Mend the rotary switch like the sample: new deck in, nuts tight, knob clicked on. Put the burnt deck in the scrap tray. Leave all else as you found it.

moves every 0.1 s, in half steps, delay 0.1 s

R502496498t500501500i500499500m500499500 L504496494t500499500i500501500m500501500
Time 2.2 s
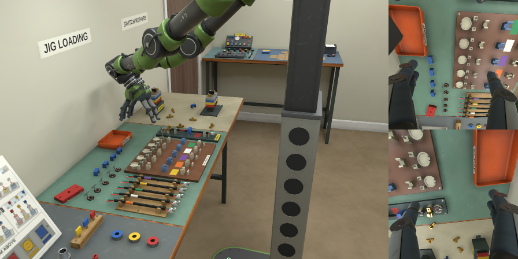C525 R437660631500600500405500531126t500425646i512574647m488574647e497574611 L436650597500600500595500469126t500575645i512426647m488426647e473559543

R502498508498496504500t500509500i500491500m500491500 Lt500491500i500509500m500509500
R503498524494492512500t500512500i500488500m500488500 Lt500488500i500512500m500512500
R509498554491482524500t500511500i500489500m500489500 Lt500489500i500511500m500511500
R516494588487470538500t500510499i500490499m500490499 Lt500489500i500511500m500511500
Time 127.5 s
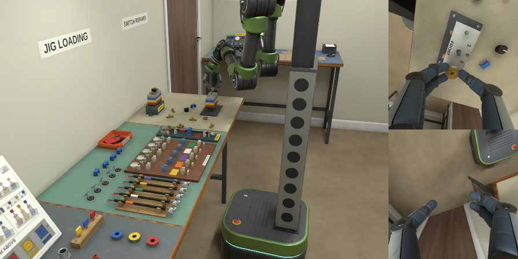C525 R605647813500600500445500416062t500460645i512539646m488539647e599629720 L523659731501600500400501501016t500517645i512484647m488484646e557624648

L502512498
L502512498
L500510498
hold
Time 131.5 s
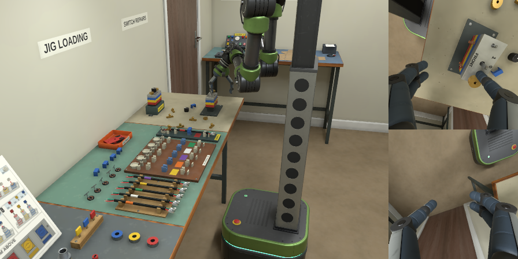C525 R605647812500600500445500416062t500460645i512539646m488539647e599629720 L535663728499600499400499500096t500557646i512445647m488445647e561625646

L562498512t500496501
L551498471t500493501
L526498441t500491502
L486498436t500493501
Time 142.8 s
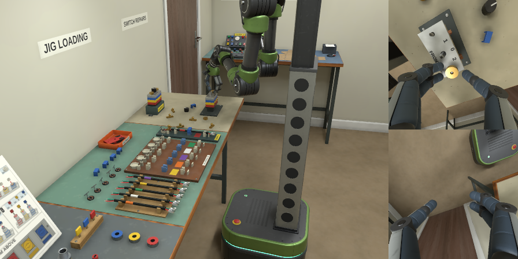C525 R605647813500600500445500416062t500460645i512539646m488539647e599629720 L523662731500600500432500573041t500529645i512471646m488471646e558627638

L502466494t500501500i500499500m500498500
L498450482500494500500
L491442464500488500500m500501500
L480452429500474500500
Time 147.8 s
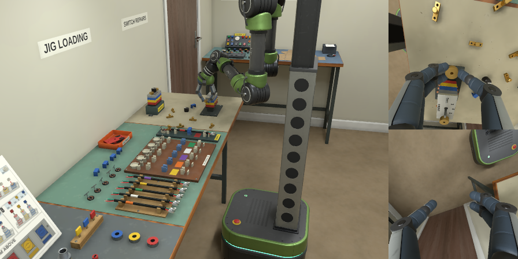C525 R605647812500600500445500416062t500460645i512539646m488539647e599629720 L513662696500600500403500523016t500516645i512483647m488483646e565629616

L524442567500486500500
L524466575500484500500
L524488567500486498500
L515508546
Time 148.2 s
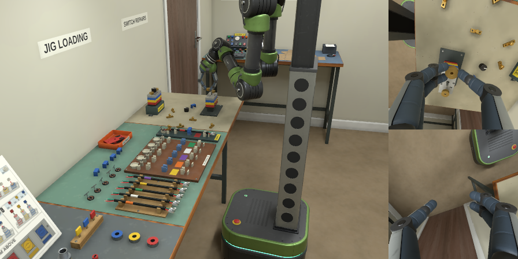C525 R605647812500600500445500416062t500460645i512539646m488539647e599629720 L516650707499600500401499515016t500516645i512483647m488483646e560629629

L509518522
hold
hold
hold
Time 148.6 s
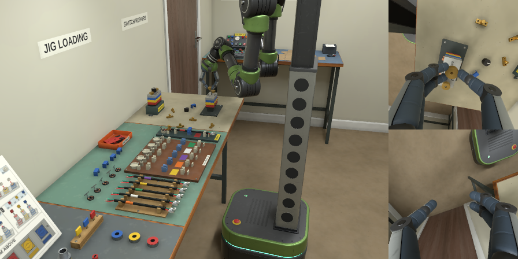C525 R605647813500600500445500416062t500460645i512539646m488539647e599629720 L518652713500600500401500511016t500516645i512483647m488483646e559628634

L502500498
hold
hold
hold
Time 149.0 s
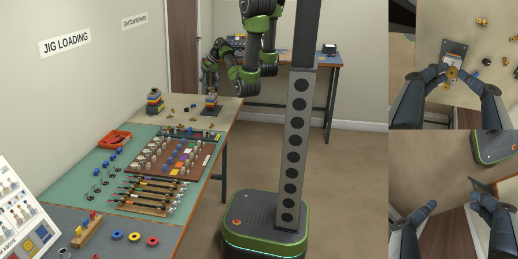C525 R605647813500600500445500416062t500460645i512539646m488539647e599629720 L518652713500600500401500511016t500516645i512483647m488483646e559628634

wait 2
L502500496
L500504498
L500508498
L500512498500498500500
L502514498
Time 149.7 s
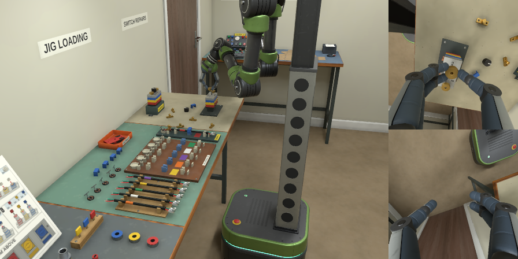C525 R605647813500600500445500416062t500460645i512539646m488539647e599629720 L518653713500600500401500511016t500516645i512483647m488483646e559628634

L502514496
L502512496
L502512496
L502512498
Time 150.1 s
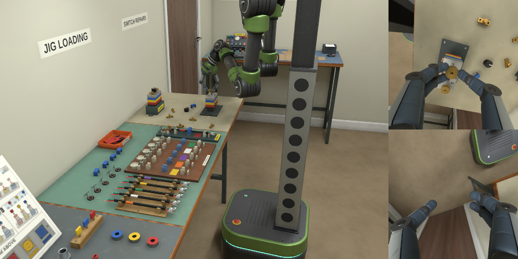C525 R605647813500600500445500416062t500460645i512539646m488539647e599629720 L518656713500600500401500510016t500516645i512483647m488483646e559628633

L502512498
L502512498
L500514498
L500514498
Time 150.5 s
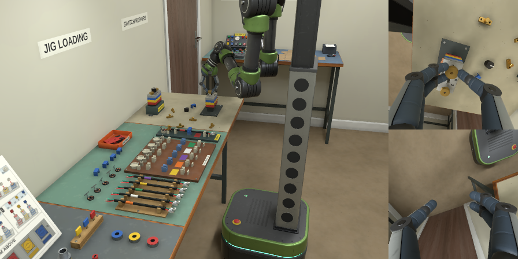C525 R605647813500600500445500416062t500460645i512539646m488539647e599629720 L518658713500600500401500510016t500516645i512483647m488483646e559628633

L500512496
L502512496
L502512496
L502512498
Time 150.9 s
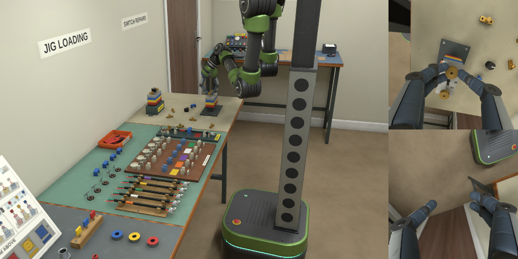C525 R605647813500600500445500416062t500460645i512539646m488539647e599629720 L518660713500600500401500510016t500516645i512483647m488483646e559628632

L502512498
L502510498
hold
hold
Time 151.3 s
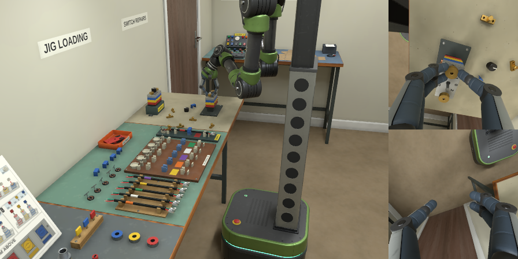C525 R605647813500600500445500416062t500460645i512539646m488539647e599629720 L518662713500600500401500510016t500516645i512483647m488483646e560628631

hold
Lt500496499i500504499m500503499
L500500498t500499500i500500501m500500501
Lt500502500i500498500m500498500
Lt500503500i500497500m500497500
Lt500504499i500496499m500496499
L504498498t500509500i500491500m500492500
L520498495t500516500i500484499m500484500
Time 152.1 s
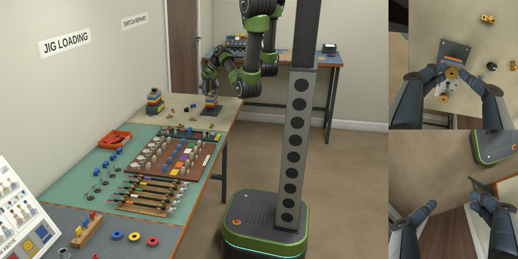C525 R605647813500600500445500416062t500460645i512539646m488539647e599629720 L518662713500600500401500510023t500520645i512480647m488479646e560628631

L540500493t500523501i500478500m500477501
L552502493t500527501i500474500m500473501
L556502495t500524500i500476500m500476500
L560500510m500485499
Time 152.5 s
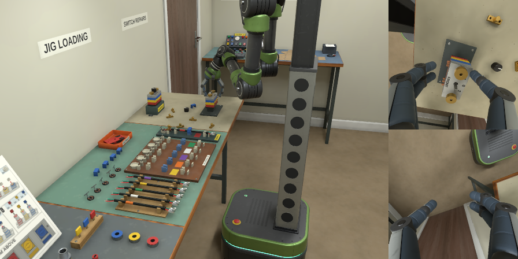C525 R605647813500600500445500416062t500460645i512539646m488539647e599629720 L524662713500600500401500510072t500545646i512456647m488455647e561629630

L565500524t500508499m500493499
L569500518
L568500496500500500500
L549500465t500494501
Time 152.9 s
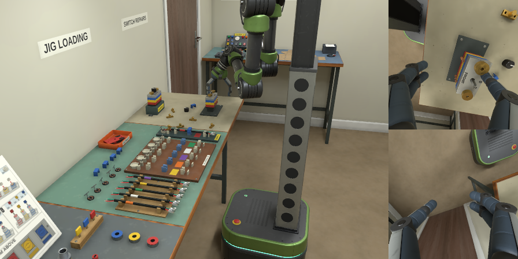C525 R605647813500600500445500416062t500460645i512539646m488539647e599629720 L533662716500600500401500510101t500563644i512444647m488445647e562629631

L520500439500500500500t500493502
L480500438t500495501
L451502455
L444500495
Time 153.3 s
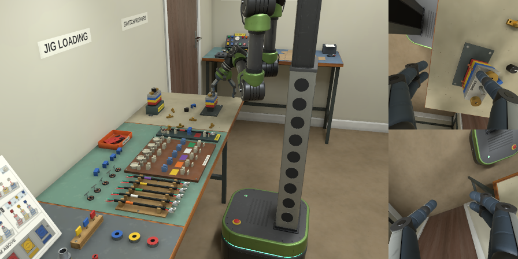C525 R605647812500600500445500416062t500460645i512539646m488539647e599629720 L536662709500600501401500511090t500552646i512444647m488445647e563629624

L453500531t500506499
L481498555t500508499
L514498566t500510499
L545496551t500505500
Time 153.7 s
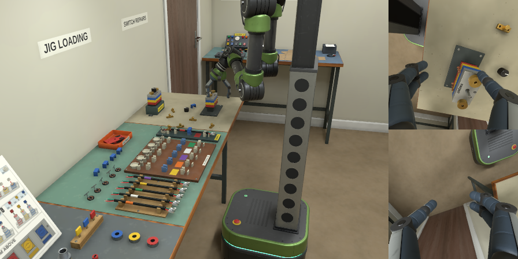C525 R605647811500600500445500416062t500460645i512539646m488539647e599629720 L530663710500600500400500508099t500560645i512444647m488445647e562629626

L562498512t500496501
L551498469t500493502
L522500439t500491502
L482500436t500492501
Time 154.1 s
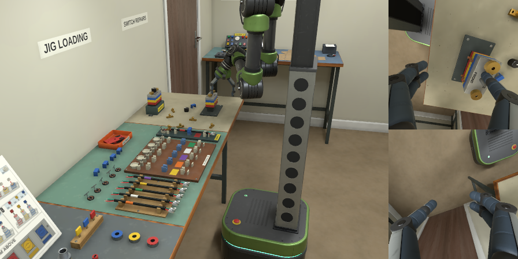C525 R605648813500600500445500416062t500460645i512539646m488539647e599629720 L538662715500600501401500512099t500561645i512444647m488445647e562629629

L451502451t500497500
L442500496
L451500533t500504499
L483500556t500507499
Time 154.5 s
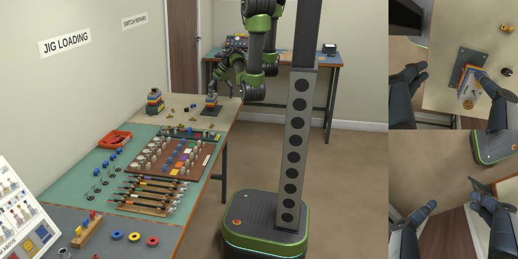C525 R605647812500600500445500416062t500460645i512539646m488539647e599629720 L532663707500600500401500510088t500550646i512444647m488445647e563629623

L516498566t500509499
L547498547t500502500
L562498508t500495501
L549498467t500492502
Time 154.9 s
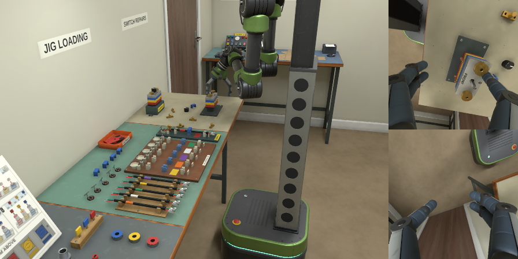C525 R604647813500600500445500416062t500460645i512539646m488539647e599629720 L533663716500600500400500510103t500564644i512444647m488445647e562629630

L522498439t500491502
L480500438t500493501
L451502453t500498500
L444500497
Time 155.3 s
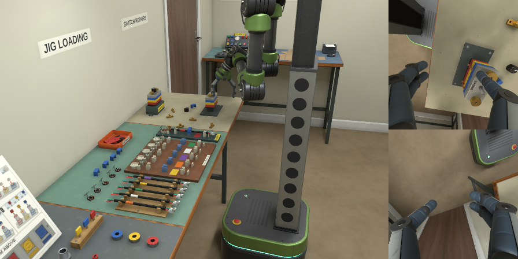C525 R605647812500600500445500416062t500460645i512539646m488539647e599629720 L536662709500600501401500511090t500552646i512444647m488445647e563629624

L453500533t500505500
L485500556t500507499
L518498566t500508499
L549498545t500502500
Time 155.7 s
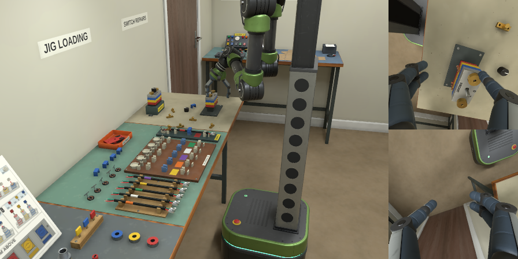C525 R605647812500600500445500416062t500460645i512539646m488539647e599629720 L530663711500600500400500509099t500561645i512444647m488445647e562629626

L562498508t500495501
L549498467t500492502
L520498439t500490502
L474500435t500492501
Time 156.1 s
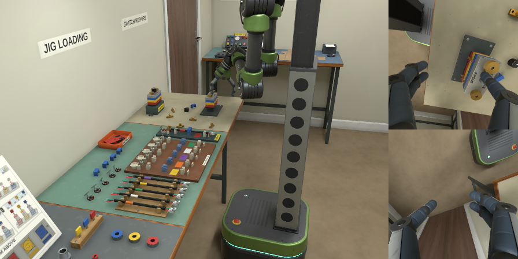C525 R605648813500600500445500416062t500460645i512539646m488539647e599629720 L538662715500600501401500512098t500559645i512444647m488445647e562629629

L440502444
L441500470
L462500487t500505499
Lt500504500
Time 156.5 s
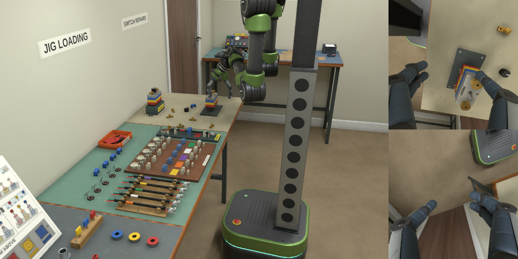C525 R605647812500600500445500416062t500460645i512539646m488539647e599629720 L530663706500600501401500511091t500553646i512444647m488445647e563629622

hold
hold
Lt500501500
hold
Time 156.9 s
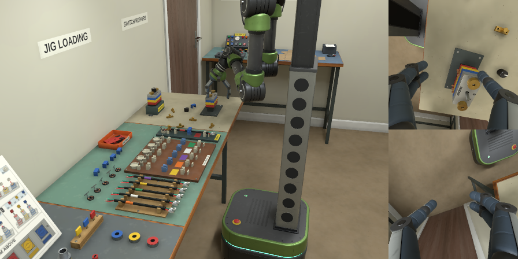C525 R605647813500600500445500416062t500460645i512539646m488539647e599629720 L529663706500600500401500511095t500556646i512444647m488445647e563629622

hold
L500500498
L500500498
hold
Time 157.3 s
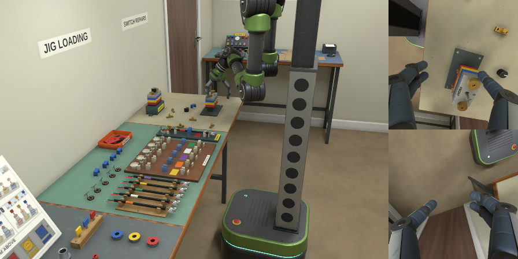C525 R605647812500600500445500416062t500460645i512539646m488539647e599629720 L529663706500600500401500511095t500557646i512444647m488445647e563629622

hold
L499500520
L499500544
L518498562
L542498559
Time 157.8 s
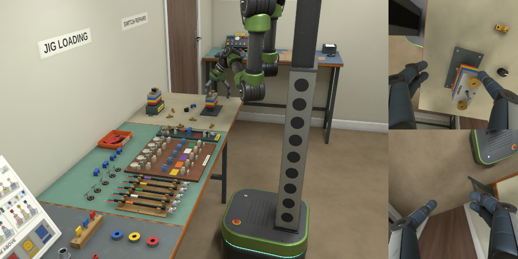C525 R605647812500600500445500416062t500460645i512539646m488539647e599629720 L529663708500600500401500511095t500557646i512444647m488445647e562629624

L563498532
L570498494t500492501
L547498453t500489502
L512500426t500490501
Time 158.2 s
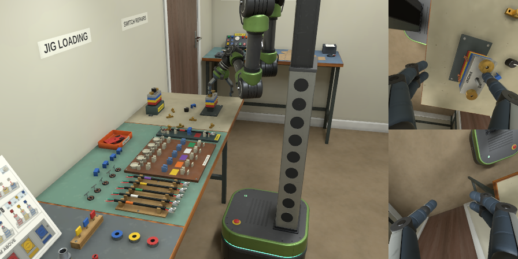C525 R605647813500600500445500416062t500460645i512539646m488539647e599629720 L536663716500600501401500511101t500563644i512444647m488445647e562629630

L468500433t500493501
L439500464t500500499
L440500508t500503500
L459500543
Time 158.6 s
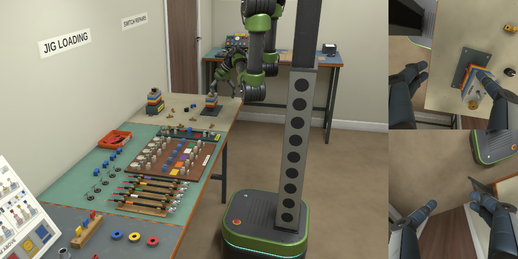C525 R605647812500600500445500416062t500460645i512539646m488539647e599629720 L535663706500600501401500511092t500553646i512444647m488445647e563629621

L500498562
L528496567t500501500
L525496551
L499498524t500493501
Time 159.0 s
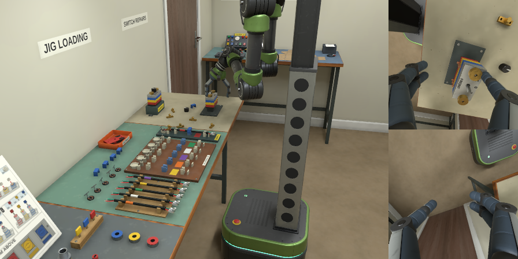C525 R605647812500600500445500416062t500460645i512539646m488539647e599629720 L530663714500600500400500510101t500563644i512444647m488445647e562629629

L466500487t500494501
L445498463t500498500
L455500461
Lt500501500
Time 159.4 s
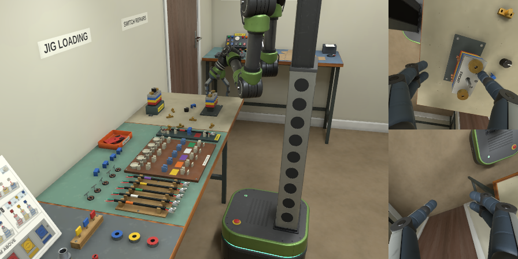C525 R605647813500600500445500416062t500460645i512539646m488539647e599629720 L528663715500600500401500511095t500556646i512444647m488445647e561629631

L492500490
hold
hold
hold
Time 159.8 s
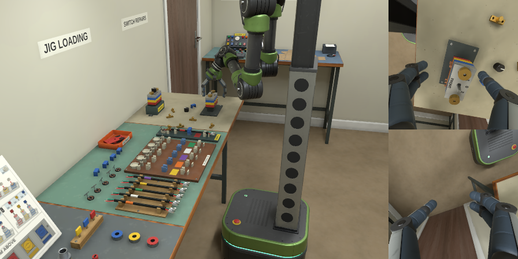C525 R605647812500600500445500416062t500460645i512539646m488539647e599629720 L524663712500600500401500511096t500557645i512444647m488445647e561629629

hold
L494498498500484500500t500496500i500504500m500504500
L486498498500470500500t500495500i500505500m500505500
L478496501500454500500t500495500m500505500
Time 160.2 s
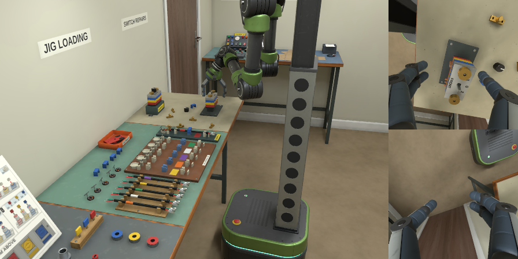C525 R605647812500600500445500416062t500460645i512539646m488539647e599629720 L524663712500600500400500509095t500557646i512445647m488445646e561629629

L474496501500446500500t500495500i500505500m500505500
L474496499500446500500t500495500i500505500m500505500
L478498499500450500500t500495500i500505500m500505500
L484498498500466502500t500495500i500505500m500505500
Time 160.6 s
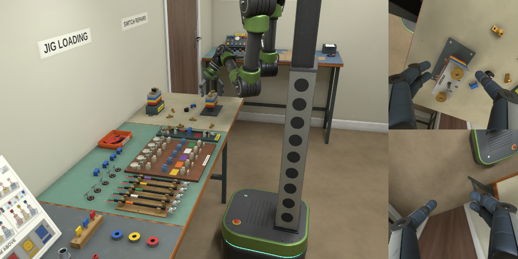C525 R605647813500600500445500416062t500460645i512539646m488539647e599629720 L520662713500600501402500482082t500550645i512451647m488451646e559628635

L492498498500480502500t500495500i500505500m500505500
Lt500495500i500505500m500505500
Lt500495500i500505500m500505500
Lt500495500i500505500m500505500
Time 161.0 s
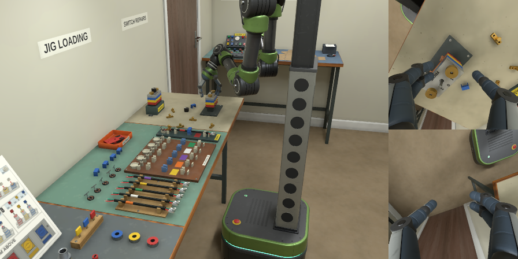C525 R605647812500600500445500416062t500460645i512539646m488539647e599629720 L518662713499600501405500467071t500545645i512456647m488457646e558627637

Lt500495500i500505500m500505500
Lt500495500i500505500m500505500
Lt500495500i500505500m500505500
Lt500495500i500505500m500505500
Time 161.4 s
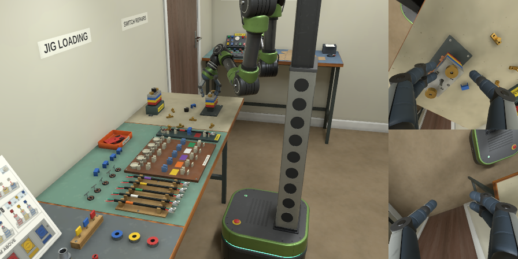C525 R605647813500600500445500416062t500460645i512539646m488539647e599629720 L518662713499600500406499467060t500539645i512461647m488462646e558627638

Lt500495500i500505500m500505500
Lt500495500i500505500m500505500
Lt500495500i500505500m500505500
Lt500495500i500505500m500505500
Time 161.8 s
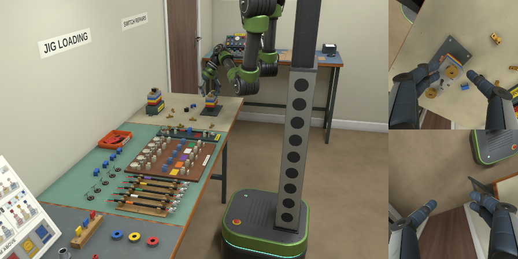C525 R605647812500600500445500416062t500460645i512539646m488539647e599629720 L518662713499600500406499467049t500534646i512467647m488467647e558627638

Lt500495500i500505500m500505500
Lt500495500i500505500m500505500
Lt500495500i500505500m500505500
Lt500495500i500505500m500505500
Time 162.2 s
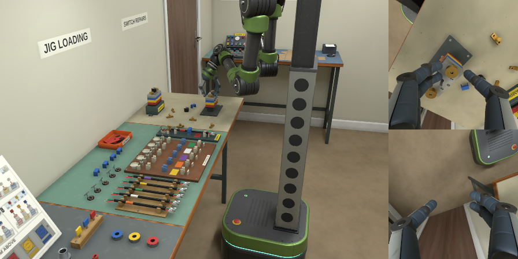C525 R605647813500600500445500416062t500460645i512539646m488539647e599629720 L518662713499600500405499467038t500528646i512472647m488473647e558627638

Lt500495500i500505500m500505500
Lt500495500i500505500m500505500
Lt500495500i500505500m500505500
Lt500495500i500505500m500505500
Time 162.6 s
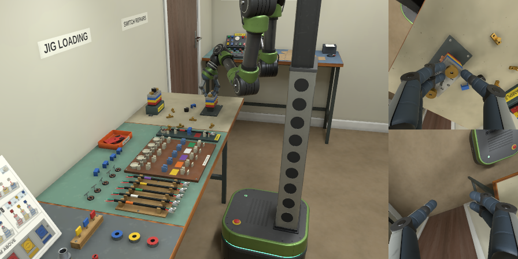C525 R605647812500600500445500416062t500460645i512539646m488539647e599629720 L518662713499600500405499467027t500522646i512478647m488478646e558627638

Lt500495500i500505500m500505500
Lt500495500i500505500m500505500
Lt500497500i500501500m500500499
Lt500492497i500506498m500506498
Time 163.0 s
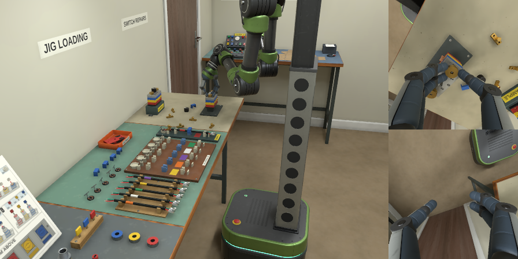C525 R605647812500600500445500416062t500460645i512539646m488539647e599629720 L518662713499600500405499467017t500516646i512482647m488482646e558627638

Lt500484493i500512495m500513495
Lt500478489i500518493m500518493
Lt500480490i500517493
Lt500480490i500518493m500518493
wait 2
L502500498500516500500
L502500498500530500500
L502500498500542500500
L502500498500546500500
